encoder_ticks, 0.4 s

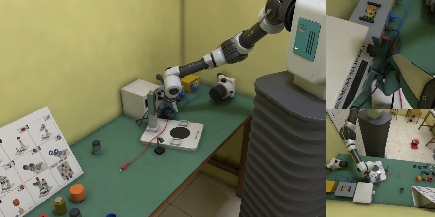R joints -2 48 63 -151 62 -27, 340 -582 741, 61 -15 -78, -75 -43 -50, 0, tips 18 36 107, 18 56 109, 7 45 61, -10 44 55, -22 42 50. Torso joints 419. Base. Camera 757 680 1570, -28 -81 -51, -94 35 -4
2026,2589,2762,328,2748,1740,0,18,36,107,18,56,109,7,45,61,-10,44,55,-22,42,50,419,0,0,2048

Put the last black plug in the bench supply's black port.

2028,2591,2753,335,2736,1717,0,19,52,98,22,40,99,7,45,61,-10,44,55,-22,42,51,419,0,0,2048
